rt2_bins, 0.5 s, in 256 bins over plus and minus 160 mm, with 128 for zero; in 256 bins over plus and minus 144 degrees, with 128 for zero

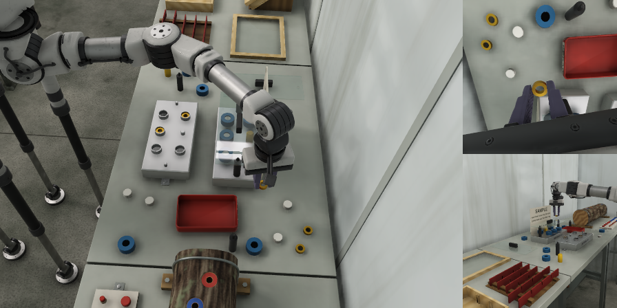R 899 -43 135, 0 1 -100, -87 -50 0, 23. Base. Camera 984 -621 968, -18 60 -78, 94 33 4

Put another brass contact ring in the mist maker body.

0 44 154 146 128 128 128 211 128 128 128
